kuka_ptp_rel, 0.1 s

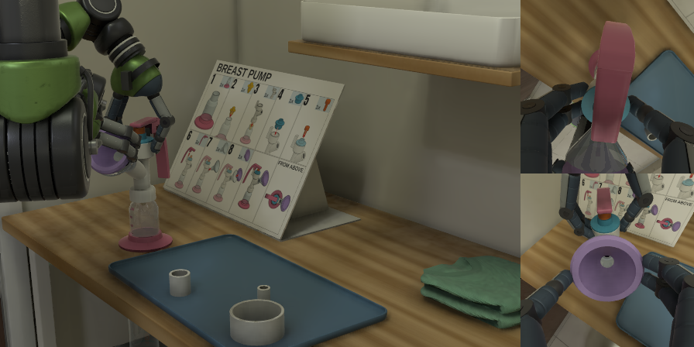R joints -44 -12 108 27 -36 83, 455 108 999, 80 22 -56, 29 -96 3, 76, tips 0 -48 145, 12 46 146, -12 45 147. L joints -3 11 95 37 -90 116, 554 134 982, 0 0 -100, 32 -95 0, 40, tips 0 28 144, 12 -29 146, -12 -28 146. Torso joints 763. Base. Camera -460 -938 1334, 75 60 -27, 62 -79 -2

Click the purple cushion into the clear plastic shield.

R: PTP_REL {A1 0.19, A2 0.34, A3 -0.60, A4 0.41, A5 0.14, A6 -0.49}
R: GRIP(61.1)
R: SET_thumb({thumb_x 0.0, thumb_y -1.7, thumb_z 0.0})
R: SET_index({index_x 0.0, index_y 1.5, index_z 0.0})
R: SET_middle({middle_x 0.0, middle_y 1.9, middle_z 0.0})
L: GRIP(24.7)
